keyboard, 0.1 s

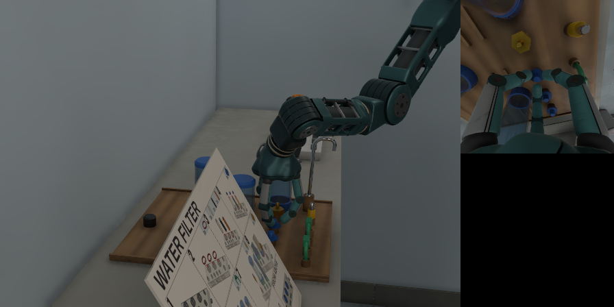R 100 510 1133, 0 100 0, 49 0 -87, 22, tips 0 -19 153, 17 10 152, -16 10 152. Base. Camera 554, 0 31 95, 100 -1 0

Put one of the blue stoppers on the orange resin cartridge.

> f1 x9
